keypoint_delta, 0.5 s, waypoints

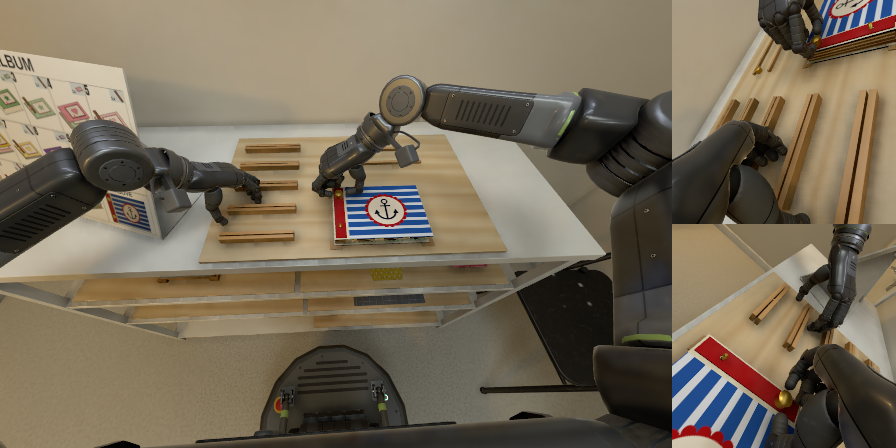R 10 376 339, 0 100 0, -99 0 -11, 16, tips 17 25 106, 18 69 108, 6 44 74, -10 40 65, -22 39 58. L -208 388 309, 0 100 1, -67 1 -74, 69, tips 15 -5 124, 21 -88 125, 5 -88 125, -13 -89 122, -27 -92 108. Base. Head -3 47. Camera 1270, 1 82 57, 100 -1 0

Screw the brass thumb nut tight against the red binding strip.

R496500497478501531524501471t500500500i500500500m500500500r500500500l500500501 L499505500504499501497500495t501499500i500501500m500500500r500501500l500500500 B500500500
